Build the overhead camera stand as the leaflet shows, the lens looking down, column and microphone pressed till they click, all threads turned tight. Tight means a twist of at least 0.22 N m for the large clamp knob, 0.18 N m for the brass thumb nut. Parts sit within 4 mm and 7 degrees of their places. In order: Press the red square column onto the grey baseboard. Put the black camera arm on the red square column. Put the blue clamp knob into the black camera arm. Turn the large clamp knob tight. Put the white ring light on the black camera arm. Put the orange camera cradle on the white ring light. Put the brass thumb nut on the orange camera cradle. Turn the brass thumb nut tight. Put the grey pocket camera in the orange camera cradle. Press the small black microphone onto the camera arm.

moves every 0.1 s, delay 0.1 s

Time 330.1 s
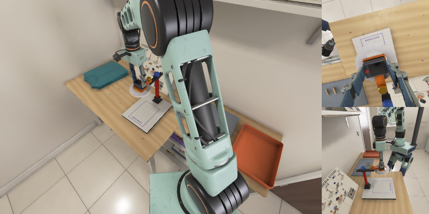C551 R468612389501600500421501561057e505518312

R499504500499500500500
R500501500
hold
hold
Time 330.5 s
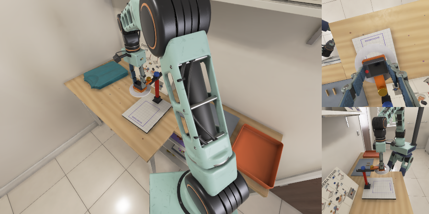C551 R468614389501600500421501561057e504519313

R500504500
R500507500
R500505500
hold
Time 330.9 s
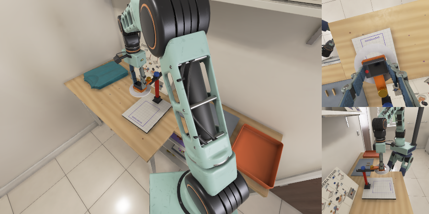C551 R468615389501600500421501561057e504519314

hold
hold
R500500501
R499500501500500500513
hold
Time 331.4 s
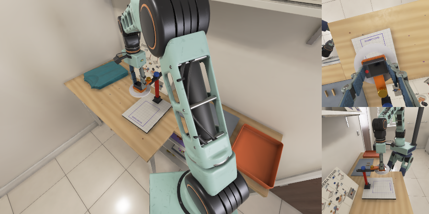C551 R468615389501600500421501561057e504519314

hold
hold
R500498499
R501490499500501500500
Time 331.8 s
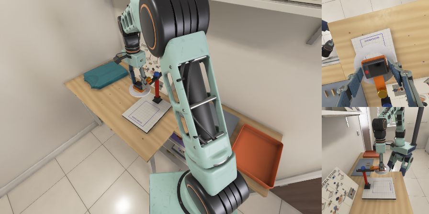C551 R468615389501600500421501561070e504520314

R505482500501502499472
R516481501502503499500
R528485502502505498500
R542492503502507498500
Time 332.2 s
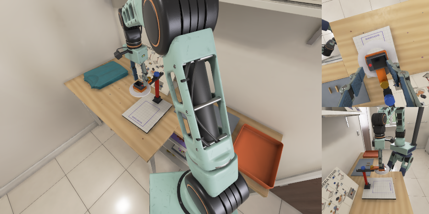C551 R472608389502600502423500564056e506517311

R550500503503508497500
R553507503503508497500
R554513503503509496500
R553519503503509496500
